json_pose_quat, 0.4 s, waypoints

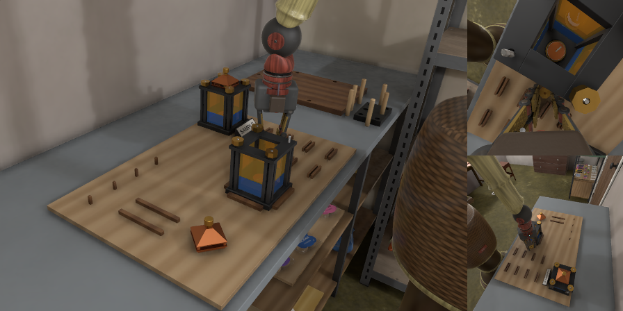R 477 158 58, 0 0 -100, 73 68 0, 23. Camera -21 871 546, 56 -66 -50, -74 -67 5
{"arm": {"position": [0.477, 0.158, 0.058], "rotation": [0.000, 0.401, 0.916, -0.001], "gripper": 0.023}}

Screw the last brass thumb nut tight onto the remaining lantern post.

{"arm": {"position": [0.456, 0.170, 0.214], "rotation": [-0.002, 0.203, 0.979, -0.001], "gripper": 0.014}}
